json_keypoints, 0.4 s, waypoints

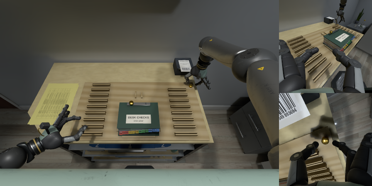R 681 -352 46, 1 0 -100, -29 -96 -1, 38, tips 0 -28 145, 23 101 131, 0 27 147, -23 102 129. L 348 263 172, 66 -69 -30, -72 -69 0, 38, tips 0 29 144, 23 -101 130, 0 -27 147, -23 -102 129. Base. Head 0 55. Camera 127 1 724, 57 0 -82, 0 -100 0
{"right": {"points": [680.8, -352.3, 166.3, 689.8, -324.2, 46.5, 673.2, -379.4, 46.1], "thumb": [0.0, -28.5, 144.9], "index": [23.0, 101.0, 130.7], "middle": [0.0, 26.9, 146.7], "ring": [-23.0, 102.4, 129.3]}, "left": {"points": [268.8, 345.6, 207.6, 327.1, 242.8, 172.1, 368.8, 282.7, 172.0], "thumb": [0.0, 28.8, 144.4], "index": [23.0, -101.4, 130.4], "middle": [0.0, -26.6, 146.8], "ring": [-23.0, -102.5, 129.3]}, "base": [0.0, 0.0, 0.000], "head": [0.001, 0.959]}

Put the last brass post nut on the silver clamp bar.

{"right": {"points": [680.4, -348.9, 161.9, 701.1, -328.6, 42.0, 660.7, -369.6, 41.9], "thumb": [0.0, -29.2, 144.7], "index": [23.0, 103.3, 128.4], "middle": [0.0, 27.5, 146.2], "ring": [-23.0, 102.6, 129.7]}, "left": {"points": [268.5, 345.5, 207.8, 326.9, 242.8, 172.1, 368.5, 282.6, 172.0], "thumb": [0.0, 29.1, 144.4], "index": [23.0, -103.3, 129.2], "middle": [0.0, -26.5, 146.9], "ring": [-23.0, -102.0, 129.6]}}
